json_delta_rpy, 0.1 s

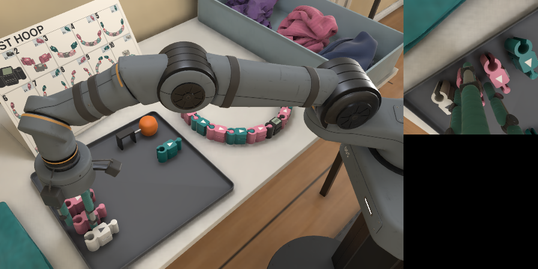R 718 26 37, 0 1 -100, 75 -66 -1, 48. Base. Camera 493 463 766, -4 -68 -73, -100 3 3

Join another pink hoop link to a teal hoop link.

{"arm": {"position": {"x": 0.5, "y": 0.1, "z": -0.2}, "rotation": {"roll": 0.0, "pitch": 0.2, "yaw": 0.0}, "grip": 0.24}}
